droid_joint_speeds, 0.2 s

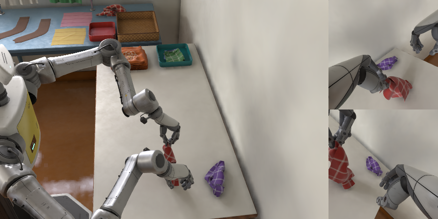R joints 60 62 -60 113 51 -68 58, 691 -225 163, 0 0 -100, 98 18 1, 29, tips 15 28 134, 25 74 136, 6 74 135, -11 74 131. L joints 86 41 -85 106 53 -59 87, 686 -27 184, -3 -18 -98, -98 21 -1, 0, tips 17 -42 135, 24 -52 135, 6 -50 135, -11 -51 131. Torso joints 672. Base. Camera 514 -995 1288, 11 73 -68, 99 -13 2

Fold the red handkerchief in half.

[0.01, 0.02, 0.02, 0.11, 0.00, -0.07, 0.07, 0.71, 0.000, 0.000, 0.000, 0.000, 0.000, 0.000, 0.000, 0.000, 0.000, 0.000, 0.000, 0.000, 0.17, 0.12, -0.02, 0.23, 0.08, -0.41, 0.13, 1.00, 0.000, 0.000, 0.000, 0.000, 0.000, 0.000, 0.000, 0.000, 0.000, 0.000, 0.000, 0.000, 0.000, 0.000, 0.000, 0.00]
